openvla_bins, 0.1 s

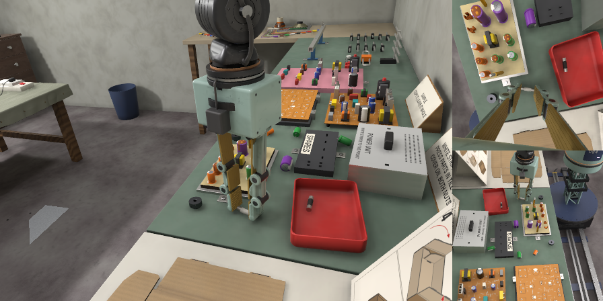R 36 96 625, 9 87 48, 77 25 -59, 37. Camera 417, -9 -87 -48

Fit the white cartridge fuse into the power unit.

128 126 127 128 128 128 38
